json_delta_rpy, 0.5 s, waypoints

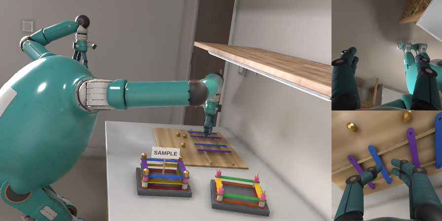R 605 -248 70, 0 2 -100, 74 67 1, 20, tips 0 -19 145, 12 18 147, -12 18 147. L 264 390 236, 0 -1 -100, 0 -100 1, 126, tips 0 75 145, 12 -74 147, -12 -74 147. Base. Camera -450 -1351 537, 58 78 -25, 82 -57 11

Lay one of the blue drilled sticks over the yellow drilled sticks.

{"right": {"position": {"x": 87.2, "y": 120.5, "z": -14.4}, "rotation": {"roll": -1.0, "pitch": 0.2, "yaw": 20.0}, "thumb": {"thumb_x": 0.0, "thumb_y": 0.6, "thumb_z": 0.0}, "index": {"index_x": 0.0, "index_y": 0.7, "index_z": 0.0}, "middle": {"middle_x": 0.0, "middle_y": 0.1, "middle_z": 0.0}}, "left": {"position": {"x": 0.0, "y": 0.3, "z": 0.1}}, "base": {"forward": 0.1, "left": 0.2, "turn_left": 0.0}}
